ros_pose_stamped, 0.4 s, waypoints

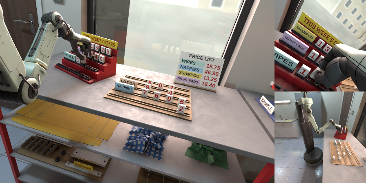R 479 399 960, 23 9 -97, 92 31 24, 0, tips 20 43 148, 22 70 150, 8 53 78, -14 51 69. Base. Camera 173 -541 1269, 55 70 -46, 82 -56 14
pose: {position: {x: 0.4789, y: 0.3992, z: 0.9595}, orientation: {x: 0.578, y: 0.807, z: 0.103, w: 0.066}}
gripper: {position: 0.0000}
thumb: {thumb_x: 0.0195, thumb_y: 0.0432, thumb_z: 0.1484}
index: {index_x: 0.0218, index_y: 0.0705, index_z: 0.1496}
middle: {middle_x: 0.0080, middle_y: 0.0532, middle_z: 0.0782}
ring: {ring_x: -0.0141, ring_y: 0.0508, ring_z: 0.0689}
base: {forward: 0.0000, left: 0.0000, turn_left: 0.000}

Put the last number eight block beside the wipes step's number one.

pose: {position: {x: 0.4787, y: 0.3983, z: 0.9380}, orientation: {x: 0.579, y: 0.806, z: 0.104, w: 0.065}}
gripper: {position: 0.0006}
thumb: {thumb_x: 0.0202, thumb_y: 0.0493, thumb_z: 0.1465}
index: {index_x: 0.0225, index_y: 0.0655, index_z: 0.1481}
middle: {middle_x: 0.0079, middle_y: 0.0531, middle_z: 0.0788}
ring: {ring_x: -0.0137, ring_y: 0.0504, ring_z: 0.0695}
